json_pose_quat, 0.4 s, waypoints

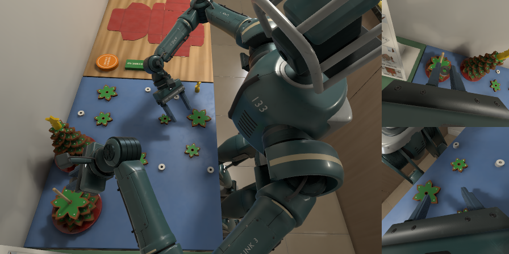R 304 -142 65, -51 48 -71, 68 74 1, 74. L 569 201 223, 70 5 -71, 7 -100 0, 23. Base. Camera 308 422 829, -5 -55 -84, -100 -1 6
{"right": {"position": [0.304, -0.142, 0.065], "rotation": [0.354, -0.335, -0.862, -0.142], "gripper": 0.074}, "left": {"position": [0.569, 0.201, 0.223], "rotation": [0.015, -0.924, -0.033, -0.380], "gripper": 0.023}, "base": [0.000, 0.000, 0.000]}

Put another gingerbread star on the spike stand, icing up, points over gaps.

{"right": {"position": [0.265, -0.182, 0.054], "rotation": [0.365, -0.257, -0.889, -0.104]}, "left": {"position": [0.621, 0.216, 0.220], "rotation": [0.050, -0.917, -0.111, -0.380], "gripper": 0.015}}
